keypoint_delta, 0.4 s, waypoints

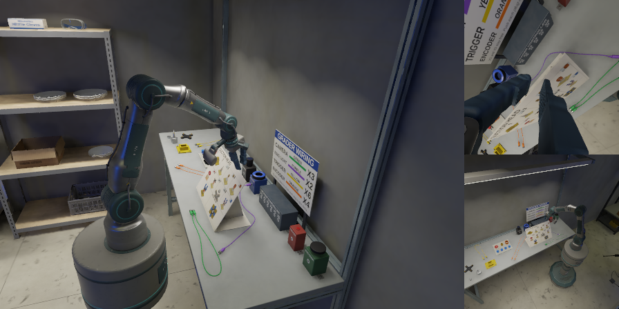R 53 646 1233, 27 94 19, -71 33 -62, 21. Base. Camera 957, 1 43 90, 100 -3 0

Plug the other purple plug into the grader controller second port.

R473528443487506497515498475
